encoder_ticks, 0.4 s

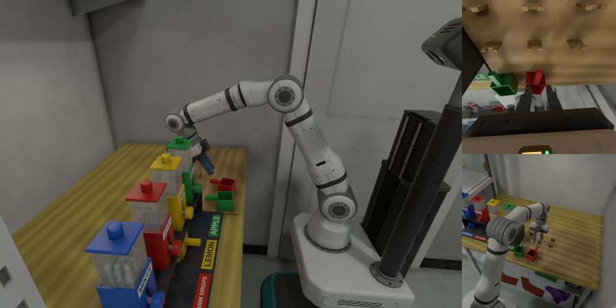R joints 9 26 88 -7 96 168, 504 -100 101, -51 -4 -86, 7 -100 0, 28. Torso joints 296. Base. Camera 376 688 549, 6 -90 -43, -100 -8 2
2154,2345,3047,1970,3138,3957,28,296,0,0,2048

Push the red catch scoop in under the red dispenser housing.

2154,2344,3044,1970,3142,3957,28,283,0,0,2048
